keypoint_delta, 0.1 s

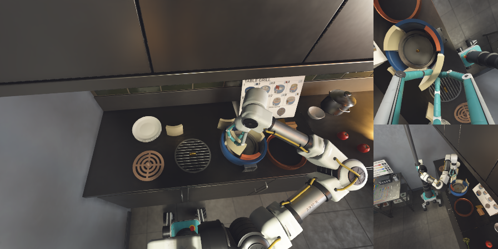R 245 709 375, 2 100 0, -81 2 -58, 9, tips 0 -14 198, 3 8 196, -4 8 196. Base. Head -6 56. Camera 1852, 0 83 55, 100 1 0

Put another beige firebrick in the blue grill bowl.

R498525497529496523488502489t500531487i473478483m528479483 B500500500 E500500
